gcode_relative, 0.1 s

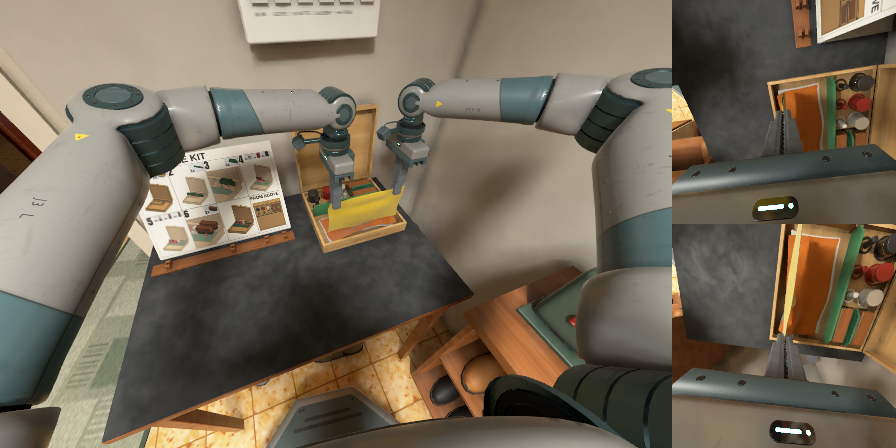R 649 -313 169, -1 0 -100, 99 14 -1, 3. L 621 -116 169, -1 0 -100, 99 14 -1, 3. Head -11 46. Camera 135 -18 598, 68 -14 -72, -20 -98 0

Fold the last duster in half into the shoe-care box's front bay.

T1 G91 G1 X9.5 Y1.5 Z0.1 A0.0 B0.0 C0.0 S0.0
T2 G91 G1 X9.1 Y1.5 Z0.3 A0.0 B0.0 C0.0 S0.0
